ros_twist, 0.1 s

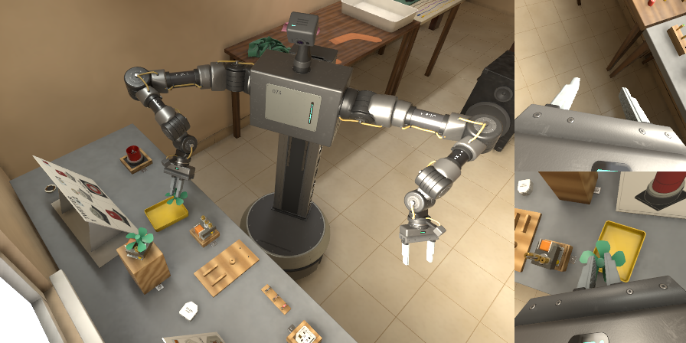R 498 -341 124, 58 0 -81, 1 -100 0, 16. L 448 573 156, 50 29 -82, 50 -87 0, 73. Base. Camera 1200 288 1216, -63 -25 -73, -38 92 1

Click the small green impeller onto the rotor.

right_twist: {linear: {x: 0.064, y: 0.233, z: 0.051}, angular: {x: 0.04, y: 0.02, z: 0.41}}
right_gripper: {position: 0.000}
left_twist: {linear: {x: 0.000, y: 0.000, z: 0.000}, angular: {x: 0.00, y: 0.00, z: 0.00}}
left_gripper: {position: 0.073}
cmd_vel: {linear: {x: 0.000, y: 0.000}, angular: {z: 0.00}}
